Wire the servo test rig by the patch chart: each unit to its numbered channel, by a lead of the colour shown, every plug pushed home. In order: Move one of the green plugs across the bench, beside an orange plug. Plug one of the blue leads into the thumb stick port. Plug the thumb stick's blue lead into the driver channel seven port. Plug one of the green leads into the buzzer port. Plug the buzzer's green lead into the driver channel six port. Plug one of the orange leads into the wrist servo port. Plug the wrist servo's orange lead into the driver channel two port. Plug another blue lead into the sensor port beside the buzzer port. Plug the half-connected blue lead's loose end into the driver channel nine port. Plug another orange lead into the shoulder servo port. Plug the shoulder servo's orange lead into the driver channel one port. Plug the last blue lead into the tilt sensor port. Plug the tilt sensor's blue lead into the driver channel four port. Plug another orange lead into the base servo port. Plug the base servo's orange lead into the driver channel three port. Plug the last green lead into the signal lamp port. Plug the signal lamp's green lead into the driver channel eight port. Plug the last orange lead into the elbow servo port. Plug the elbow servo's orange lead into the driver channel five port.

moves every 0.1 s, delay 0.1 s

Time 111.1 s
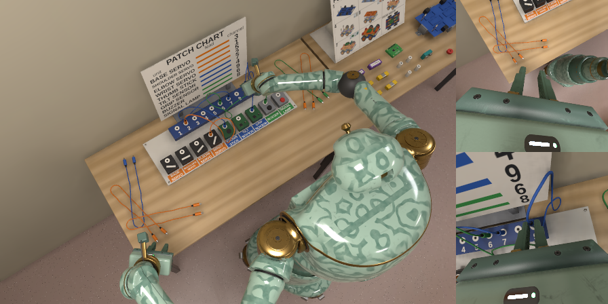C570 R520835454468581549584500554011e607773415 L449787284506587550599500488026e499739209

hold
hold
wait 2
R501504500
R501509500
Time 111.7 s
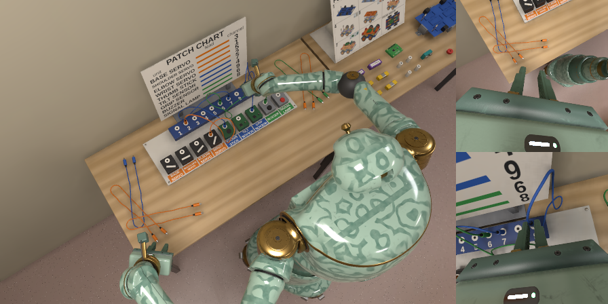C570 R520836453469582548584500554011e607773415 L449787284506587550599500488026e499739209

R500511500
R500509500
R500509500e498501499
R501510500
